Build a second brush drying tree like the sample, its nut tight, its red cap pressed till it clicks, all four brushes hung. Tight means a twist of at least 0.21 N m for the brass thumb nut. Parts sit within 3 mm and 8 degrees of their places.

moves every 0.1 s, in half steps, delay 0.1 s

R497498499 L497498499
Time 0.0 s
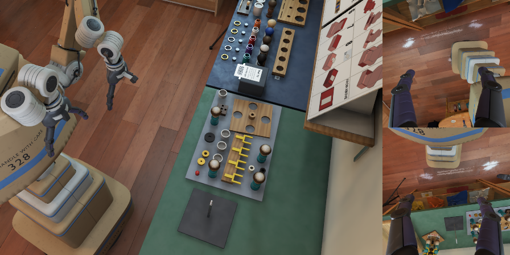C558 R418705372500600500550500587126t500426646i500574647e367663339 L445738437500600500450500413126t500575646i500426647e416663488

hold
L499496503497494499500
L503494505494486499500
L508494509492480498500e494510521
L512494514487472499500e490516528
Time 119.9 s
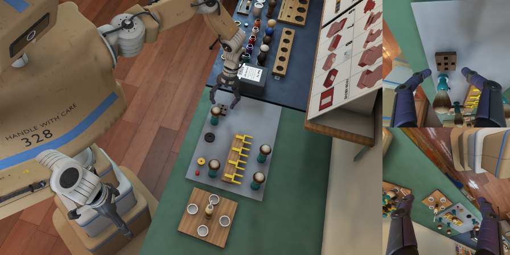C558 R459721321519598510455500589126t500426646i500574647e405629284 L543777455490595471595501469062t500540646i500461646e516663472

L496524501
L496516501
L496506501
hold
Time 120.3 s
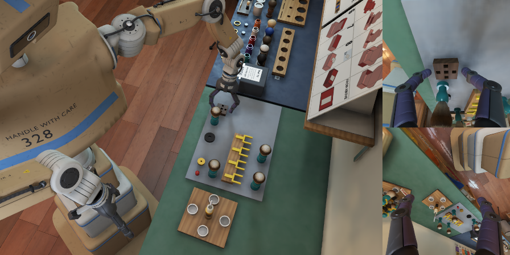C558 R459721321519598510455500589126t500426646i500574647e405629284 L543782455490595471595501469062t500540646i500461646e519665468

hold
L497496499
Lt500495500i500505500
hold
Lt500495500i500505500
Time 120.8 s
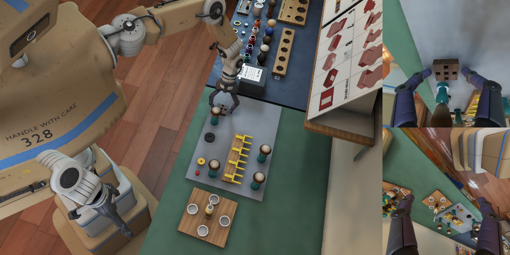C558 R459721321519598510455500589126t500426646i500574647e405629285 L543782455490595471595500469057t500537646i500463646e519665468

Lt500495500i500505500
Lt500495500i500505500
Lt500495500i500505500
Lt500495500i500505500
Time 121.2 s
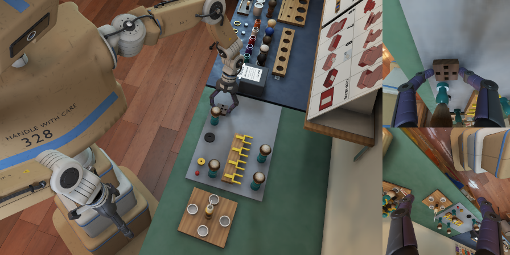C558 R459721321519598510455500589126t500426646i500574647e405629285 L543782455490595471595500469046t500531646i500469647e519665468

Lt500497499i500505499
Lt500492498i500512497
Lt500487496i500520494
hold
Lt500486497i500520495
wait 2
L497474499
L497450499
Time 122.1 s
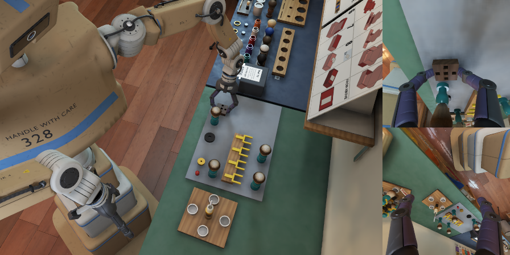C558 R459721321519598510455500589126t500426646i500574647e405629285 L543782455490595471595501469042t500529646i500470646e517664470

L496426498e463468546
L496408498e461464543
L495398489
L494400473
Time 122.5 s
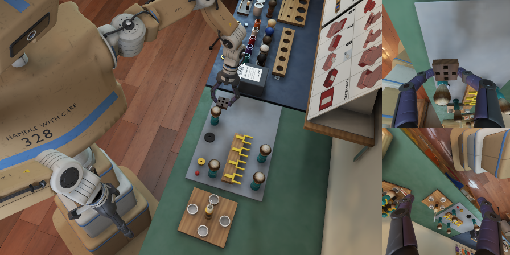C558 R459721321519598510455500589126t500426646i500574647e405629284 L543765455491595471595500470042t500529646i500470646e508656480

L488418446498502501500
L485438419
L483460401
L481476395499502503500
